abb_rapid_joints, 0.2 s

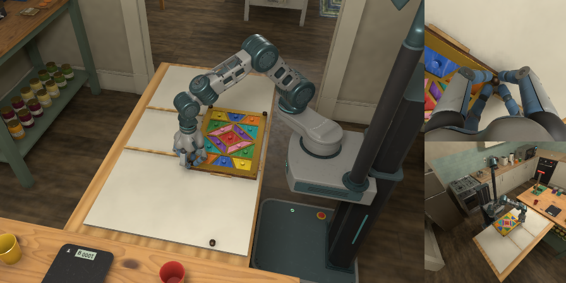R joints 39 -79 34 87 0 58 49, 527 175 899, 0 0 -100, 99 -16 0, 24, tips 0 -21 157, 21 0 157, 0 21 158, -21 0 158. Torso joints 573. Base. Camera 242 1056 1894, 16 -70 -70, -98 -22 0
MoveAbsJ [39.5,-79.1,34.5,87.2,0.0,58.4,48.7], vmax, fine, tool0;
g_MoveTo 23.5;
Set_thumb [0.0,-21.1,157.4];
Set_index [21.0,0.0,157.0];
Set_middle [0.0,21.4,157.8];
Set_ring [-21.1,0.0,157.7];
Set_torso [573.2];
Set_base [0.0,0.0,0.0];

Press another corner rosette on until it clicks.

g_MoveTo 37.1;
Set_thumb [0.0,-27.8,157.6];
Set_index [27.0,0.0,157.0];
Set_middle [0.0,27.4,157.8];
Set_ring [-28.1,0.0,157.7];
